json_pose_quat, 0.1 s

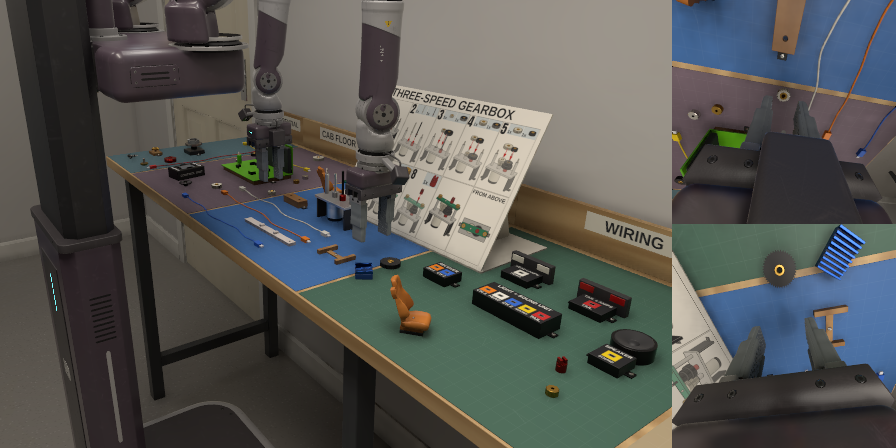R 295 -344 46, -1 1 -100, -100 0 1, 50. L 315 65 51, 1 0 -100, -100 0 -1, 29. Base. Camera -378 -1159 464, 55 76 -36, 81 -58 1
{"right": {"position": [0.295, -0.344, 0.046], "rotation": [0.001, 0.707, -0.707, -0.006], "gripper": 0.050}, "left": {"position": [0.315, 0.065, 0.051], "rotation": [0.001, -0.706, 0.708, -0.002], "gripper": 0.029}, "base": [0.000, 0.000, 0.000]}

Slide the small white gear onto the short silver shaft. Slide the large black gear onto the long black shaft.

{"right": {"position": [0.294, -0.349, 0.046]}, "left": {"position": [0.315, 0.065, 0.046]}}
